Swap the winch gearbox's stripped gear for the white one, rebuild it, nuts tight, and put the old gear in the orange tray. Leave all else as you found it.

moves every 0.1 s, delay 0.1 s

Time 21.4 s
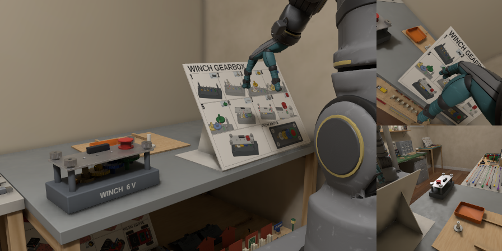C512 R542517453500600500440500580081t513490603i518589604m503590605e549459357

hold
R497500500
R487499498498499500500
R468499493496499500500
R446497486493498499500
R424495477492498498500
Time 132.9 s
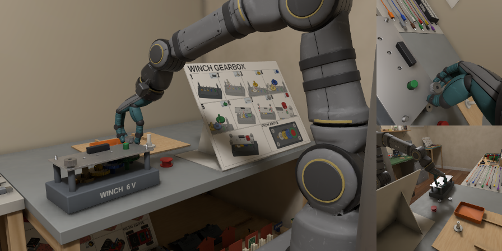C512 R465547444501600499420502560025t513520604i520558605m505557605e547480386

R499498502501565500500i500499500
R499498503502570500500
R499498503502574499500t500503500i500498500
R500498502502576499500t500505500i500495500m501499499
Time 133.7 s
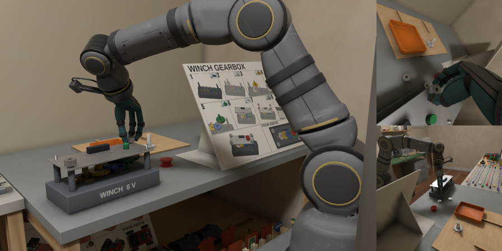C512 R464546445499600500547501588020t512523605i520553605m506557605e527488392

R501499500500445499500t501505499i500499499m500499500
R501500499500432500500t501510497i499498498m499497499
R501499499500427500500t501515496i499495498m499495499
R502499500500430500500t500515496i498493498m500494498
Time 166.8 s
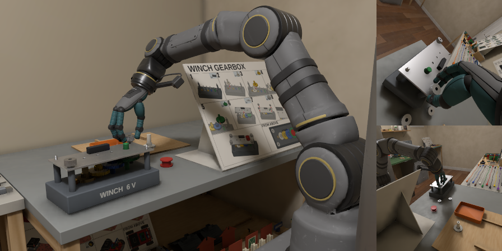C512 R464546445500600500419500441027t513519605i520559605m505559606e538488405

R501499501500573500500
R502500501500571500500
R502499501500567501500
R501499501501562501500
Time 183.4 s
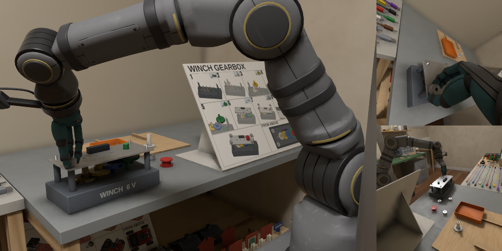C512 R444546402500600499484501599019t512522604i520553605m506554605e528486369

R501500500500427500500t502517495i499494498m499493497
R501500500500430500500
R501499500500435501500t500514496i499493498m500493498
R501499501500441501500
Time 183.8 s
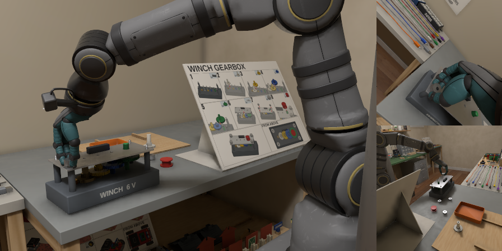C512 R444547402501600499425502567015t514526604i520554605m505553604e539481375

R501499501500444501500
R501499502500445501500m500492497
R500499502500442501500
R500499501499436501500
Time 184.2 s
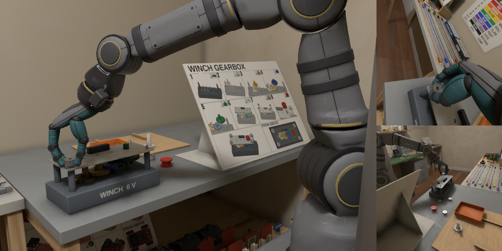C512 R445547402502600501400502503015t513527604i520554605m505554605e542480380

R499499501499429502500
R499499501498425502500
R499499501498429502500e449526524
R500499501497439501500
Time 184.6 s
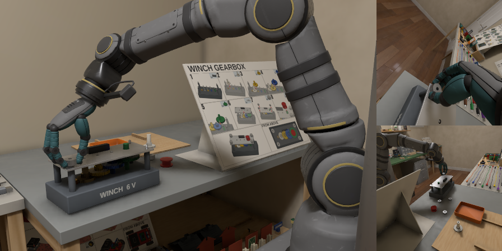C512 R444546402501600502420502440015t513526604i520553605m505553605e534483384

R500499500498466501500t499508498i499496499m500496499
R500500500499506500500t499501500i500499500m500501500
R500499500499541500500t499500500i500501500
R501499500500563500500t500499500i500502500m500502500
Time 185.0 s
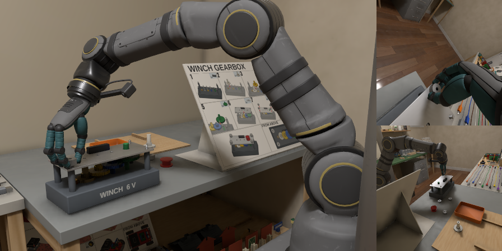C512 R444546402500600501435501424018t513524605i520554605m505554605e527487387

R501499501499570500500t500499500i500503500m500503500
R502499501500568500500t501498499i500503500m500503500
R501499501500564501500i500503500m500503500
R500499500500559501500t500497500
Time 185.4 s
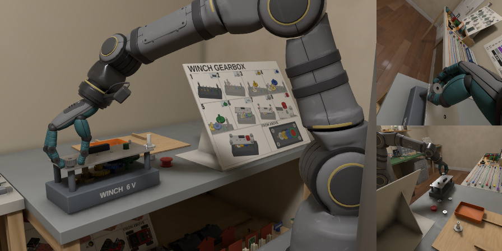C512 R445547402502600500401502488023t513522604i520557605m505557605e540481381

R499498500500556502500t500498500
R498498500501556502500
R498498501501559501500
R498498502502564501500
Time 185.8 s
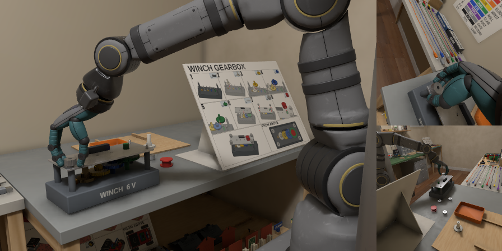C512 R445547402502600499409502540026t513520604i520558605m505558605e544480378

R499498503502569501500i499500500
R499497503502573501500t500501500i500499500m501499500e456517472
R500498502502576501500t500504500i500495500m501496500
R500498501502575500500
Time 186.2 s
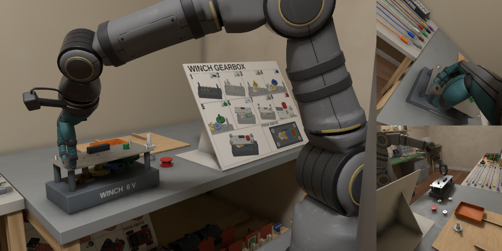C512 R444546402500600498470502596023t513521604i520557605m506557605e532484370

R501499499502558499500i500495500m500496500
R501500499501535499500t500498500i500495500m500496500
Ri500497500m500496500
Rt500501500i499499500m499500500
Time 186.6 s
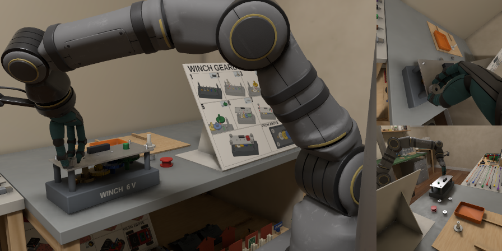C512 R444546402500600500520500598019t513521604i521553606m506553605e520492366

Rt500508499i499496499m499498499
Rt501514497i498493498m499495498
R500500500500495499500t501515496i498491497m500493497
R500500500500485500500
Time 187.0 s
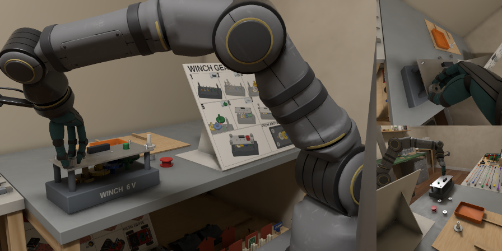C512 R444546402500600500521500598016t513525604i520553606m505553605e519492366

R500499501500470500500t501515495i499489496m500492497
R501499501500451500500
R500499501500437500500
R501500500500429500500
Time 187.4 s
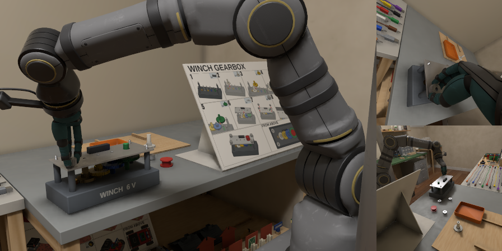C512 R444546402501600500477500597015t512525604i521551605m505552605e530485369

R501500499500428500500i498491497m500493497
R501500499499432500500
R501500499499438501500
R501499500500442501500
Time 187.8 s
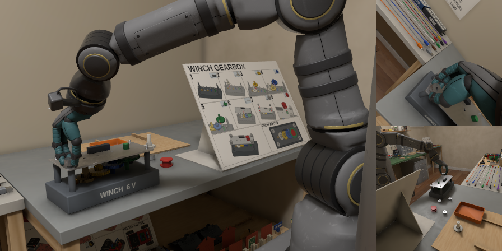C512 R444546402502600499416502554014t512526604i521552605m505553605e542480377

R501499501500445501500
R501500501500445501500t503513496i497490497
R500500501499440501500
R500500500499433501500
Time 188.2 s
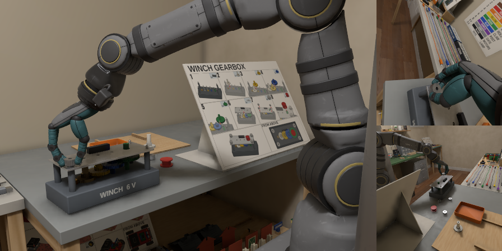C512 R444546402502600501400502496015t513526604i520553606m505553605e542480380

R500499500498427501500
R500499500498425501500
R500500500497433501500e450527524
R501500500497446500500t502512496i499491497m500493497
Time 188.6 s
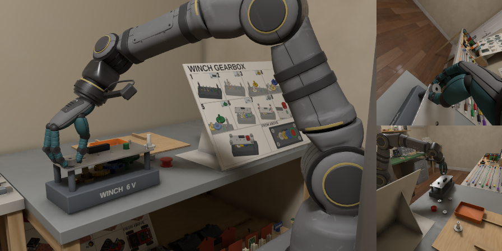C512 R444546402500600502432501427015t513525604i520552606m505552605e528486387

R501500500498482500500t500506499i500497499m500498499
R501500500499522500500t500501500i500501500m500501500
R501500500500553500500t499500500i499502500m500502500
R501500501500569500500t500499499i499503500m500503500
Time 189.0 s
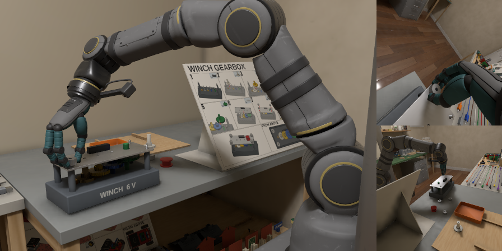C512 R444546402500600500437500422017t512523604i520553606m505553605e525488388

R501500501500570500500t501499499i500503500m500503500
R502499501500567501500t501497500i500504500m500504500
R501498501500562501500
R500498500500558502500t500499500
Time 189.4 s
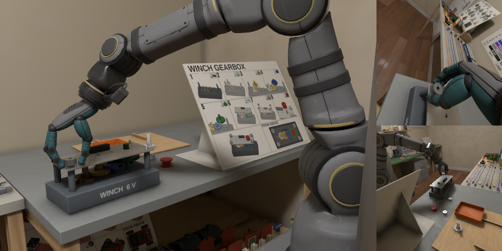C512 R445547402502600500400502494025t513520604i520557606m505558605e541480380

R499498500500556502500
R498498500500557502500
R498498501501561502500
R498498502502566501500
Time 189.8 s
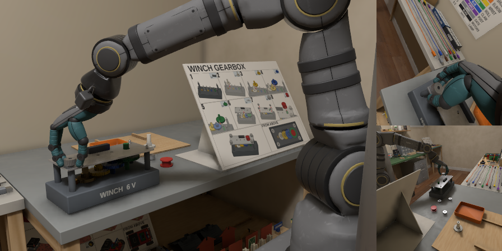C512 R445547401502600499411502546026t513521604i520559606m505559605e543480378

R499498504502571501500i499498500m500499500e463514474
R501498505502575501500t500502501i498494500m500500501
R502498504502577501500t500503501i499493500
R500499499502566500500i500493500m500501500
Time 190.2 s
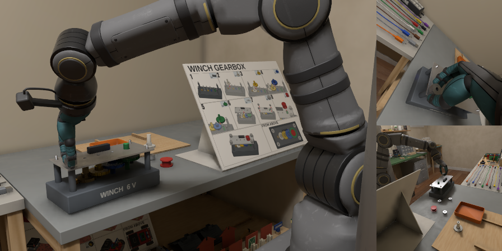C512 R444546402500600499468501595023t513521604i520556606m505559606e534483371

R500500498501535500500t500499500i500493499
R501501499500498500500t500502499i500497499m500498499
R502500500500463500500t500508498i499495498m500495499
R501500500500441499500t501514496i498493497m500492498
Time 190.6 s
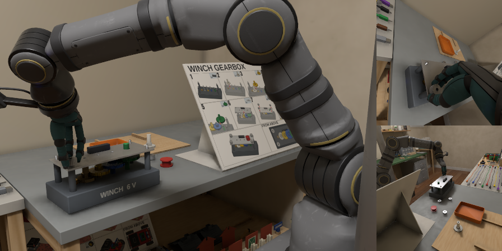C512 R444546402500600500503500600020t513523604i521552606m505558605e523490366

R501500499500429499500t501516496i498491497m500493498
R501500500500426500500i498490497m500495498
R502500500499430500500
R501500500500436501500
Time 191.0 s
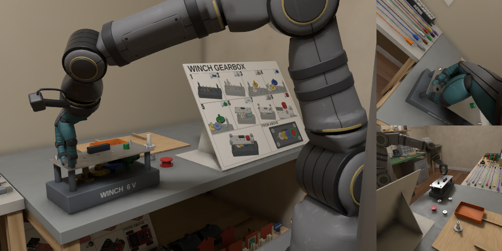C512 R444546402501600499435501576015t514525604i520552606m506554604e537482373

R501500501500441501500m499495498
R501500501500444501500
R501500502500444501500
R500500502500440501500
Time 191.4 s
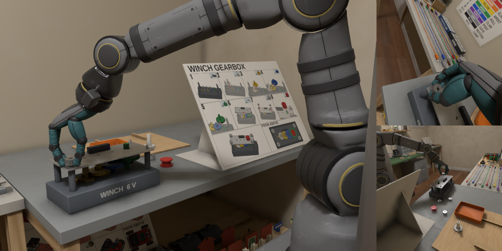C512 R445546402502600500401502514014t513526604i520552606m505555604e543480379

R500500502499433502500
R499499502498427502500
R499499502498424503500e450523523
R499499501498431503500
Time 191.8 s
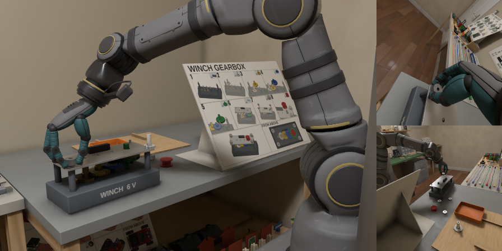C512 R445546402503600501412503452014t514526604i520551606m504554604e536482383

R499500501498444502500t499512496i498491497
R499500501499478501500t499506499i499496499m500498500
R499500501499517501500t499500500i500501500m500501500
R499499501500550501500i500501500m500502500
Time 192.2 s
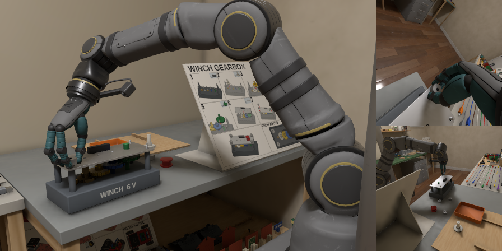C512 R445546402501600500444501417016t514524605i520552606m504554604e524489388

R500500501500567501500t500499500i500502500m500503500
R500499501500570501500t500499500i500502500m500503500
R501499500500567501500t501497499i500504499m500504500
R501498501501562501500m500502500
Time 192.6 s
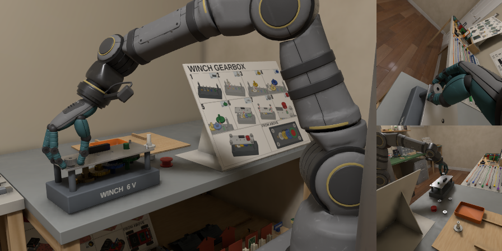C512 R445547402502600500403502476021t514522605i520555606m504557604e538481381

R500498500501558502500t500498500i500503500m500499500
R499498500501555502500i500504500m500499500
R498498500501556502500
R498497501501560502500m500500501
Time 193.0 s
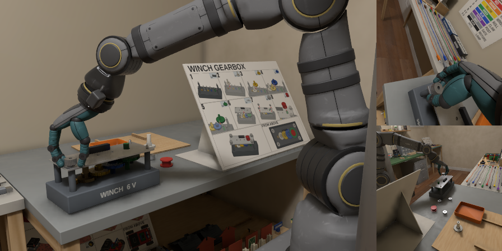C512 R445547402502600499407502538026t514520604i520559605m504557604e543480378

R498497501502565501500
R499497503502571501500e464513474
R499498502502574501500t499504500i499497500m501498500
R499498502502576501500t499505500i500495500m501496500
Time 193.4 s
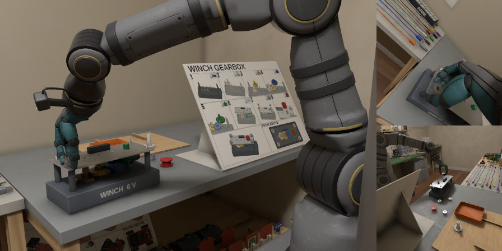C512 R444547402501600498457502590025t513521605i520560605m505557605e534483371

R500498500502571500500t499505500m501496500
R501500499502551499500t500502500i500495500m500496500
R501500499501528499500t500499500i500495500m500495500
Ri500495500m499500500
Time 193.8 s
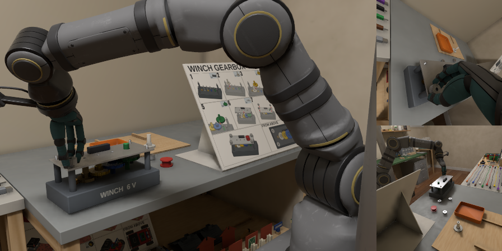C512 R444546402500600500516500599019t512523605i520555605m505554606e522491366

Rt501505499i500499500m500498499
Rt501512497i499497499m500496498
Rt502517495i498494497m500492497
R501500501500493500500t501511497i499494498m500494498
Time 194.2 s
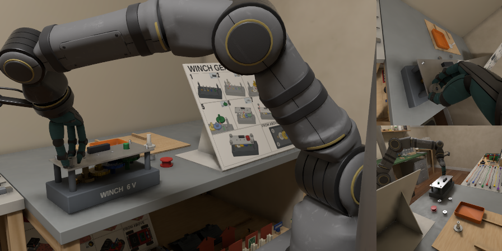C512 R444546402500600500521500598016t513526604i520554605m505554605e519493365

R501500501500481500500i499494498
R501500501500464500500
R501499502499447500500
R501500501499434500500
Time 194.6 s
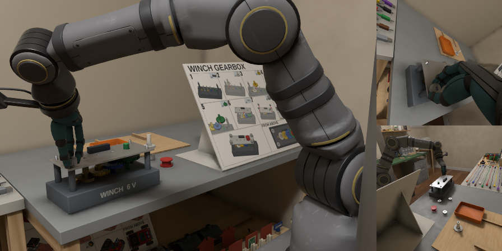C512 R444546402500600500498500600015t513525604i520553605m505553605e523489366

R501500501499427500500
R501500500500428501500t500512496m500494497
R501500500500434501500t500514496i499494498
R501500500500439501500t500515495i499493498m499493497
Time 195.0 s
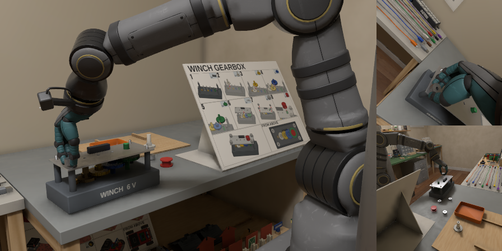C512 R445546402501600499429502570015t513526604i520553605m505553605e539481374

R500500500500443501500m499492497
R500500501500445501500i498492498
R500500501500444501500t501513496m500491497
R499500501499438501500
